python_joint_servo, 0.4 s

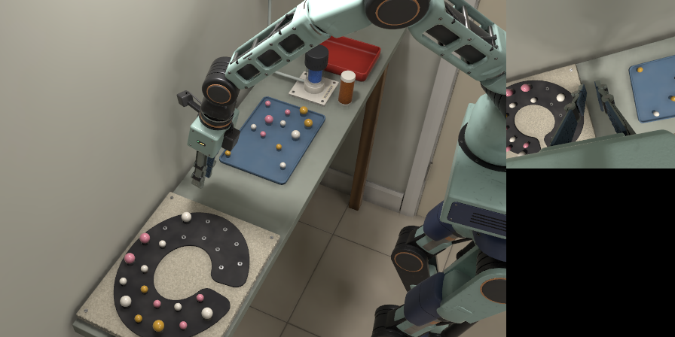R joints -35 44 -21 96 18 32 12, 587 173 78, 21 -1 -98, -10 -99 -1, 23. Torso joints 392. Base. Camera 164 1004 1108, 24 -63 -74, -94 -35 0
arm.servo_j([-0.607, 0.775, -0.366, 1.668, 0.315, 0.555, 0.214])
arm.gripper.move(0.023)
torso.move(0.392)
base.move(0.000, 0.000, 0.000)

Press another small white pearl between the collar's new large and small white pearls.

arm.servo_j([-0.421, 0.698, -0.328, 1.808, 0.316, 0.478, 0.029])
